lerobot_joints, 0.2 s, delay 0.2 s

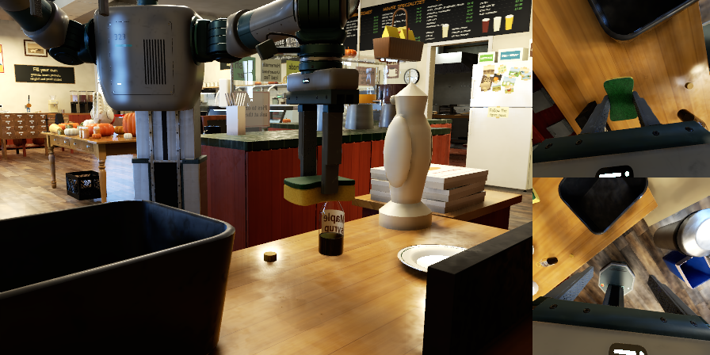R joints 118 15 -87 95 -62 98 -98, 522 5 1302, 0 0 -100, 0 -100 0, 128. L joints 98 44 -118 57 107 -75 -50, 733 494 998, 0 0 -100, -86 -50 0, 51. Torso joints 787. Camera 1407 470 1115, -98 -8 -16, -8 100 0
{"right_j1.pos": 118.2, "right_j2.pos": 15.3, "right_j3.pos": -87.1, "right_j4.pos": 94.5, "right_j5.pos": -61.9, "right_j6.pos": 97.7, "right_j7.pos": -98.2, "right_grip.pos": 100, "left_j1.pos": 98.4, "left_j2.pos": 43.7, "left_j3.pos": -117.6, "left_j4.pos": 56.8, "left_j5.pos": 107.4, "left_j6.pos": -75.1, "left_j7.pos": -50.5, "left_grip.pos": 40, "t1.pos": 786.8}

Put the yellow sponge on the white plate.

{"right_j1.pos": 118.3, "right_j2.pos": 15.2, "right_j3.pos": -87.0, "right_j4.pos": 94.5, "right_j5.pos": -61.9, "right_j6.pos": 97.7, "right_j7.pos": -98.2, "right_grip.pos": 100, "left_j1.pos": 98.5, "left_j2.pos": 43.7, "left_j3.pos": -117.6, "left_j4.pos": 56.9, "left_j5.pos": 107.4, "left_j6.pos": -75.1, "left_j7.pos": -50.4, "left_grip.pos": 38, "t1.pos": 787.2}
